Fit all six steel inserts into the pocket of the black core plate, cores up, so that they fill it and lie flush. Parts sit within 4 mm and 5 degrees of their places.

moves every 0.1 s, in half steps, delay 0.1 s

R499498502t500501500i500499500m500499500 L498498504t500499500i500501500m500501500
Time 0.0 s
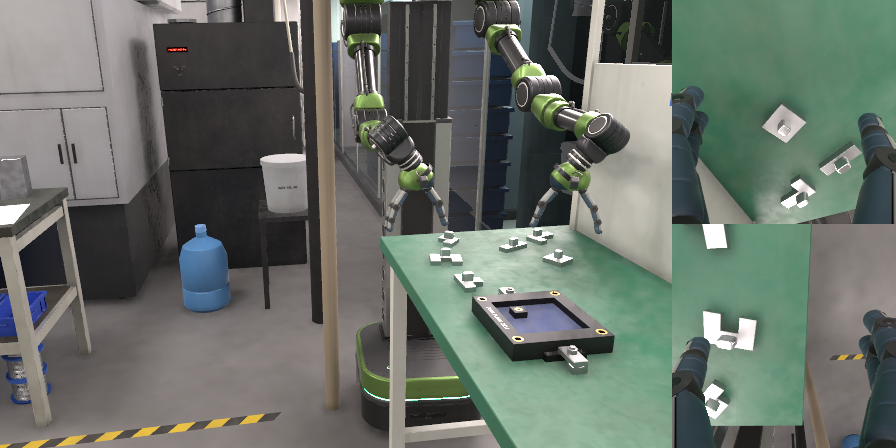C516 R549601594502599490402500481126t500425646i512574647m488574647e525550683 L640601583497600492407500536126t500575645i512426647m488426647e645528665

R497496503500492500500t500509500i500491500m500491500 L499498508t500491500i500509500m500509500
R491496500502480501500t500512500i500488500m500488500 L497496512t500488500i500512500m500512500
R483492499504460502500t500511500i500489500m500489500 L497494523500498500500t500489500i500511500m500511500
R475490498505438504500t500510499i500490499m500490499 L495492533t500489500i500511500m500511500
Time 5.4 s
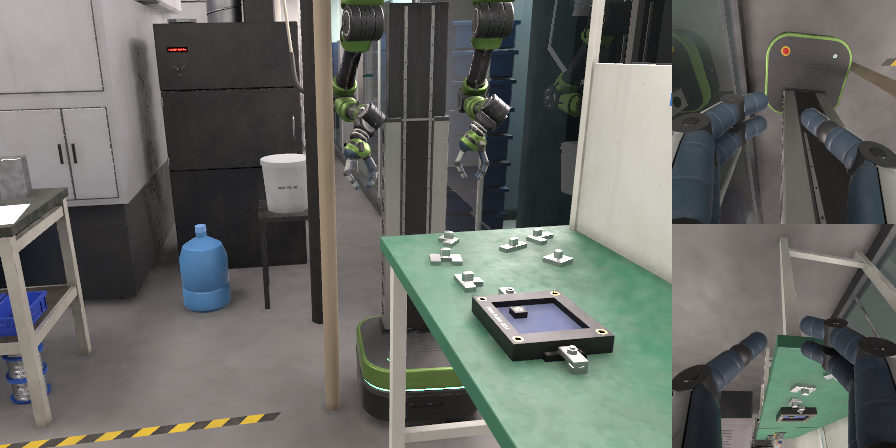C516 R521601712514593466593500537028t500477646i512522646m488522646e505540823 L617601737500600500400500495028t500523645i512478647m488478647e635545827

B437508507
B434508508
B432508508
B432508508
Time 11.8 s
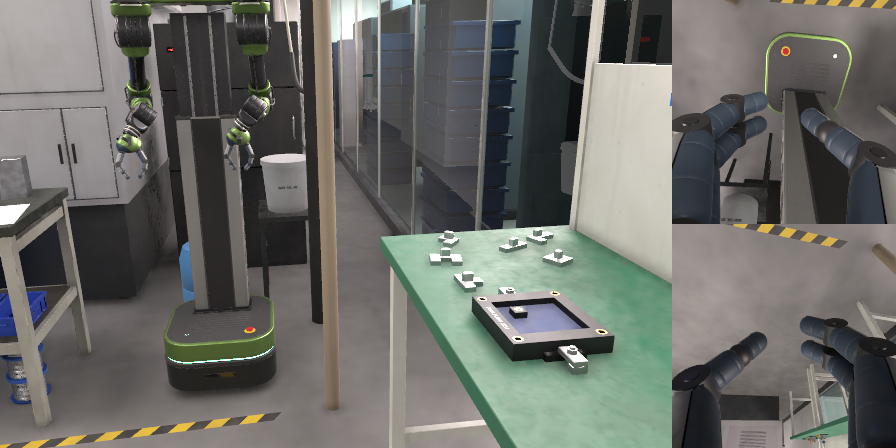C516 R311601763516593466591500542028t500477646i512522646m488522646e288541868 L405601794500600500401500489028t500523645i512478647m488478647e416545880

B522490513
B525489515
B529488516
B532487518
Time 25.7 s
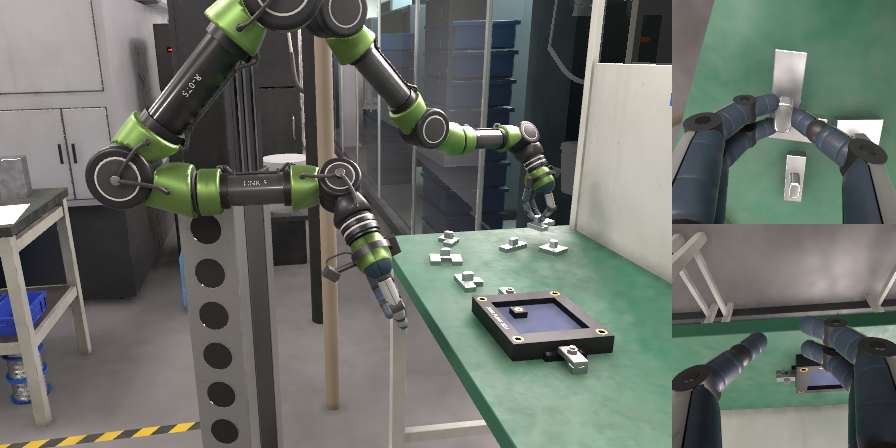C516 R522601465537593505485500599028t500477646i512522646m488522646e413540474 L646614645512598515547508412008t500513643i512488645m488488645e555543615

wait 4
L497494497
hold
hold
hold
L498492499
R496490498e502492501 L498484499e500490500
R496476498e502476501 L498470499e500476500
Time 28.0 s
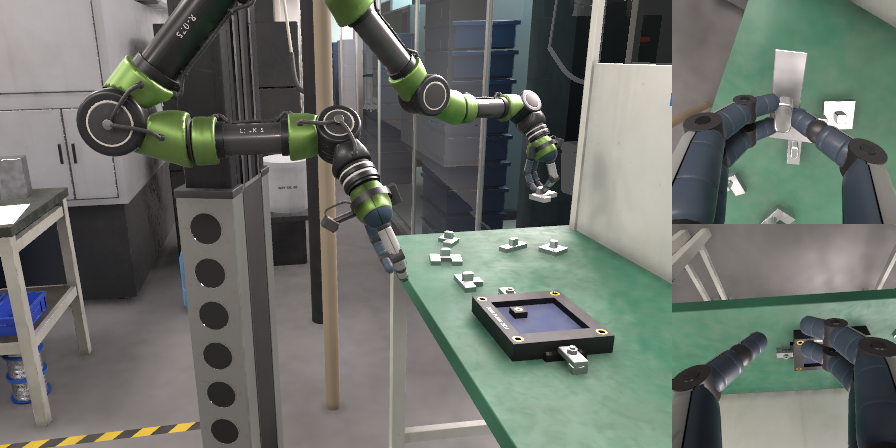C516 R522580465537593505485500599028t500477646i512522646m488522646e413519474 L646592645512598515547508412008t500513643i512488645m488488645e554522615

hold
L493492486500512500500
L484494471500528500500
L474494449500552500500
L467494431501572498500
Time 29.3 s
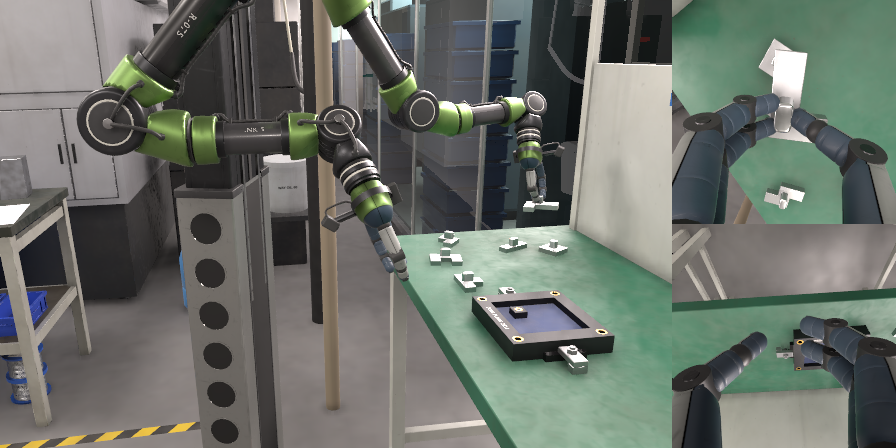C516 R522580465537593505485500599028t500477646i512522646m488522646e413519474 L632592614531595501446519418008t500513643i512488645m488488645e539536600

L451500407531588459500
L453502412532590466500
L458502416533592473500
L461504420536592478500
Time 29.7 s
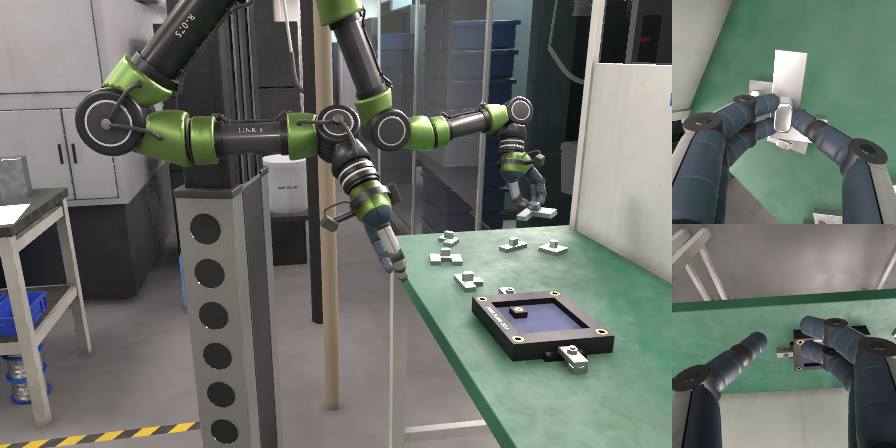C516 R522580465537593506485500599028t500477646i512522646m488522646e413519474 L624592599551586496422545457008t500513643i512488645m488488645e524542592

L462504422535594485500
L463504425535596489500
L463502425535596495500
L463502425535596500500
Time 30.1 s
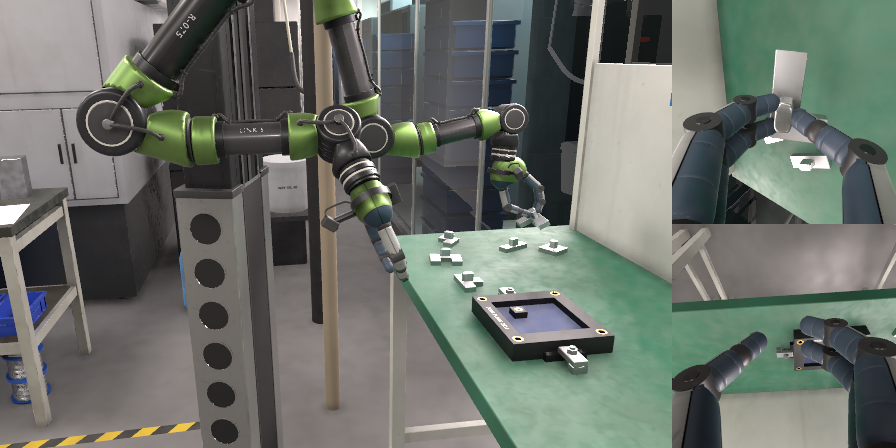C516 R522580465537593506485500599028t500477646i512522646m488522646e413519474 L619594587554583485417556510008t500513643i512488645m488488645e517544588

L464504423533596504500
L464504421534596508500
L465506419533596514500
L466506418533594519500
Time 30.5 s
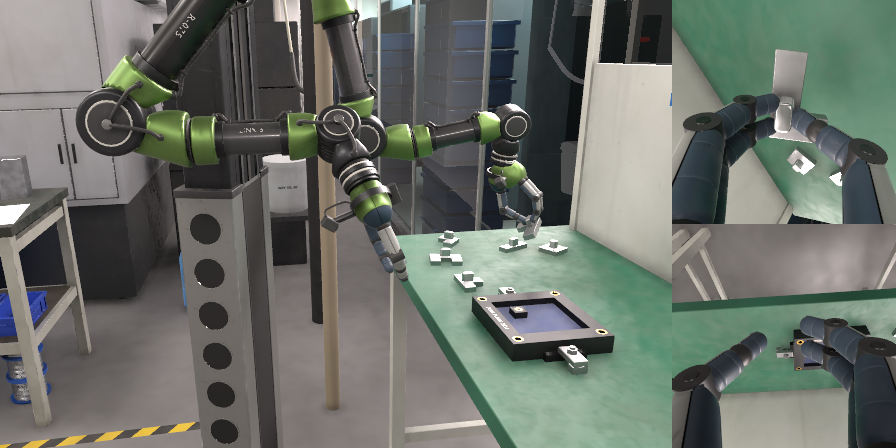C516 R522580465537593506485500599028t500477646i512522646m488522646e413519474 L613595574541588475436547561008t500513643i512488645m488488645e516544585

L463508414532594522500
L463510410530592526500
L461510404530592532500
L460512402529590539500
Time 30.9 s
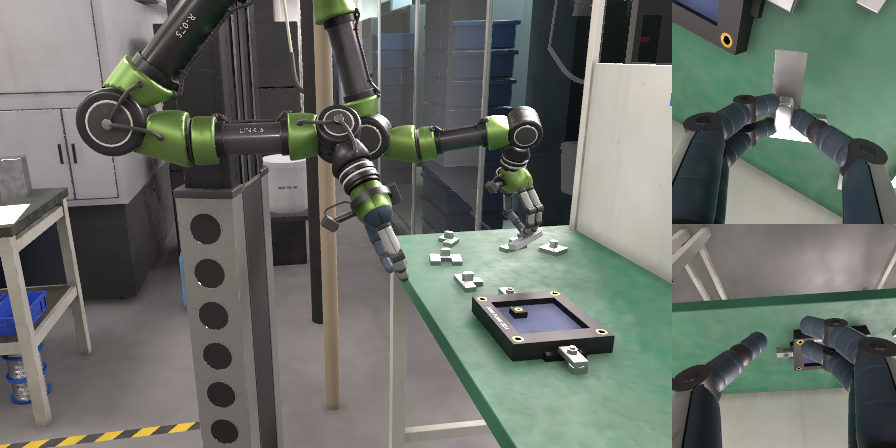C516 R522580465537593506485500599028t500477646i512522646m488522646e413519474 L607597560516596477472527592008t500513643i512488645m488488645e521543580

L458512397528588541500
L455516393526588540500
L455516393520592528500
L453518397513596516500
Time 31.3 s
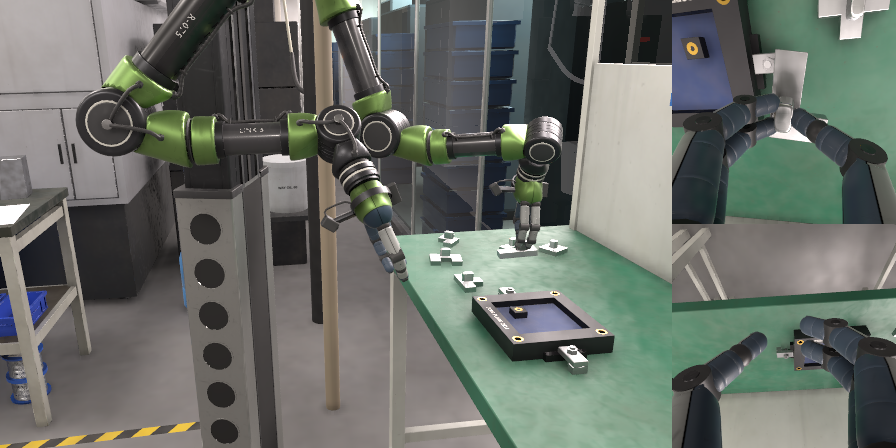C516 R522580465537593506485500599028t500477646i512522646m488522646e413519474 L599600544486599492517510598008t500513643i512488645m488488645e528540570

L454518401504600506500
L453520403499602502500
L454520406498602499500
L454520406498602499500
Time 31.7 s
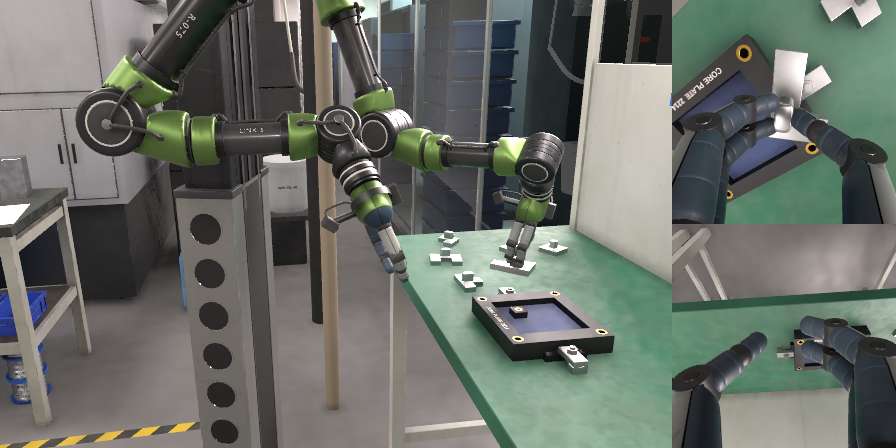C516 R522580465537593506485500599028t500477646i512522646m488522646e413519474 L592604528481598506566509575008t500513643i512488645m488488645e524540565

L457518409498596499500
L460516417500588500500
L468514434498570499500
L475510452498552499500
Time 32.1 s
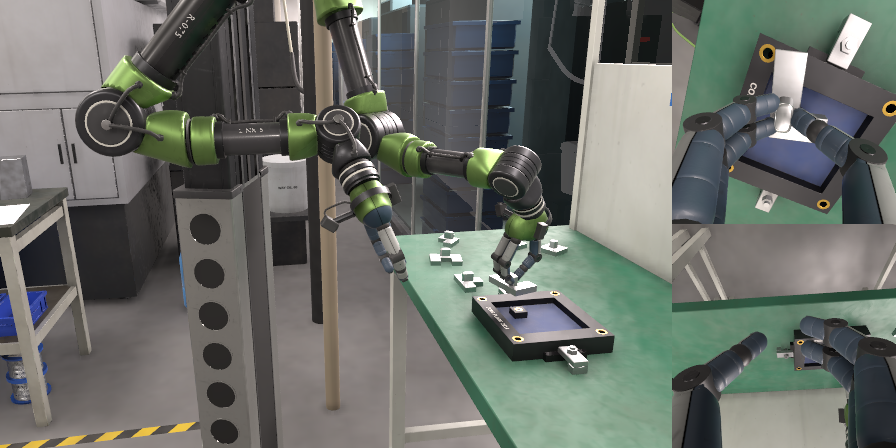C516 R522580465537593506485500599028t500477646i512522646m488522646e413519474 L585607513486598515595509531008t500513643i512488645m488488645e519541564

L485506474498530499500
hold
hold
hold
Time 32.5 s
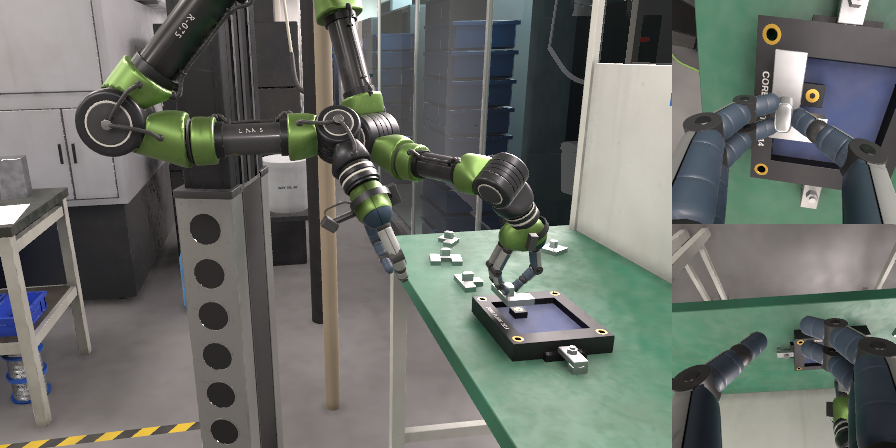C516 R522580465537593506485500599028t500477646i512522646m488522646e413519474 L583609509489598517599509513008t500513643i512488645m488488645e517541563

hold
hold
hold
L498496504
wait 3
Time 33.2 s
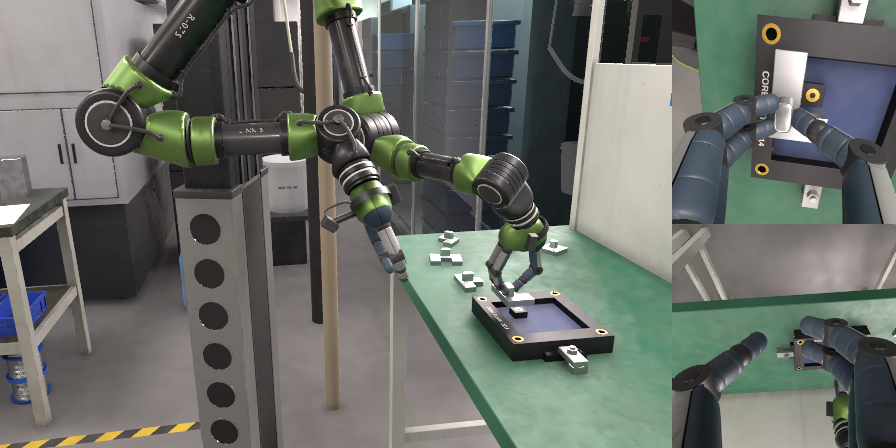C516 R522580465537593506485500599028t500477646i512522646m488522646e413519474 L583609509489598517599509513008t500513643i512488645m488488645e517541564

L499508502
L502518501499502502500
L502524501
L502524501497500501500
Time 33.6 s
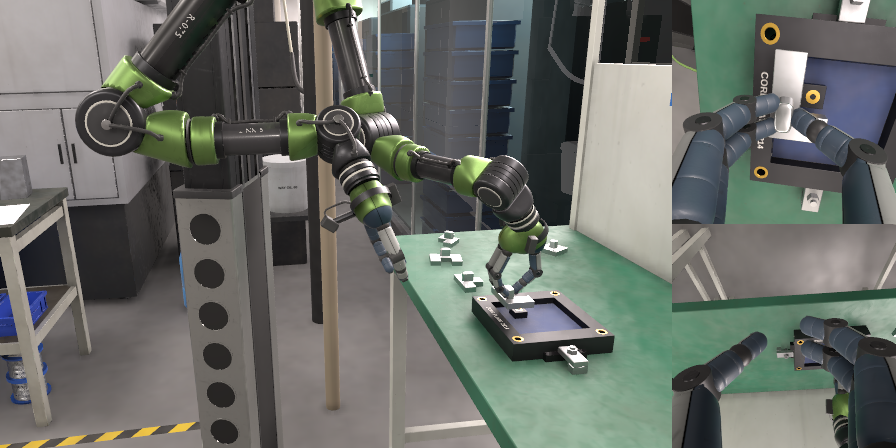C516 R522580465537593506485500599028t500477646i512522646m488522646e413519474 L583611509488598517599510513008t500513643i512488645m488488645e518541563

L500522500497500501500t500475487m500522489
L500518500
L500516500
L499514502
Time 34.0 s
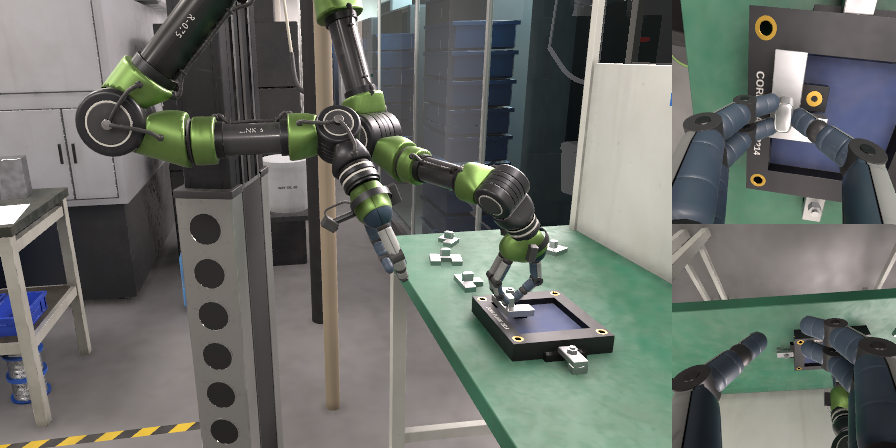C516 R522580465537593506485500599028t500477646i512522646m488522646e413519474 L583615509488598516599510513008t500513643i512488645m488488645e519541563

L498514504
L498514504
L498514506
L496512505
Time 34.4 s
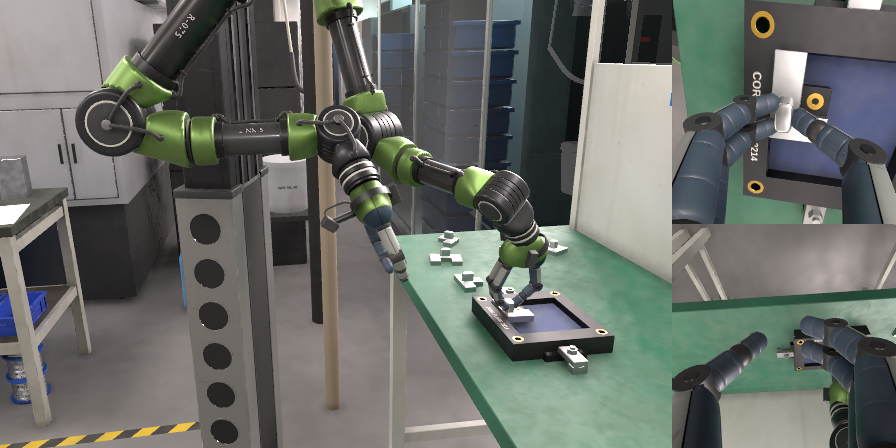C516 R522580465537593506485500599028t500477646i512522646m488522646e413519474 L584618509488598516599510513008t500513643i512488645m488488645e519540562

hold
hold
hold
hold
